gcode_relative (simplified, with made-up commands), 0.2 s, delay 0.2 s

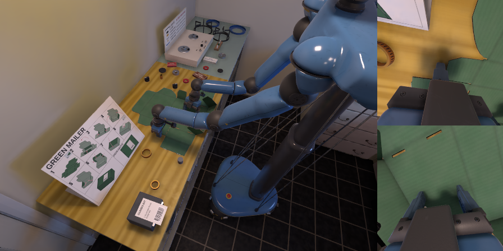R 529 -1 18, 5 27 -96, 98 -19 0, 81. L 635 228 13, 8 2 -100, 4 -100 -2, 0. Base. Camera 208 801 1003, 23 -57 -79, -91 -41 3

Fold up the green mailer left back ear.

T2 G91 G1 X0.1 Y-0.5 Z8.0 A-3.9 B-0.1 C-0.2 S0.0
